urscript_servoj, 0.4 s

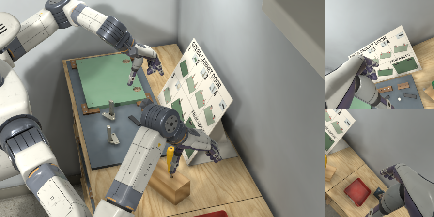R joints 9 83 28 115 84 -92 22, 435 -448 346, 0 0 -100, 100 0 0, 96, tips 15 -12 123, 21 106 124, 4 106 125, -13 107 122, -28 104 102. L joints 105 15 -81 100 70 -96 81, 531 -31 337, 0 0 -100, -100 0 0, 82, tips 15 12 123, 18 -105 124, 5 -64 113, -12 -73 118, -26 -84 109. Torso joints 700. Base. Camera -156 -1297 1328, 40 68 -61, 86 -51 0
servoj([0.1512, 1.4451, 0.4831, 2.0115, 1.4644, -1.6050, 0.3796]) # right
rq_move(0) # right
set_thumb([0.015, -0.012, 0.123]) # right
set_index([0.021, 0.106, 0.124]) # right
set_middle([0.004, 0.106, 0.125]) # right
set_ring([-0.013, 0.107, 0.122]) # right
set_little([-0.028, 0.104, 0.102]) # right
servoj([1.8310, 0.2699, -1.4079, 1.7417, 1.2130, -1.6837, 1.4223]) # left
rq_move(38) # left
set_thumb([0.015, 0.012, 0.123]) # left
set_index([0.018, -0.105, 0.124]) # left
set_middle([0.005, -0.064, 0.113]) # left
set_ring([-0.012, -0.073, 0.118]) # left
set_little([-0.026, -0.084, 0.109]) # left
set_torso([0.700])
set_base([0.000, 0.000, 0.0000])

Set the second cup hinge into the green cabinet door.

rq_move(63) # left
set_index([0.015, -0.106, 0.124]) # left
set_middle([0.006, -0.044, 0.075]) # left
set_ring([-0.010, -0.040, 0.070]) # left
set_little([-0.022, -0.039, 0.061]) # left
set_base([0.000, 0.000, -0.0002])
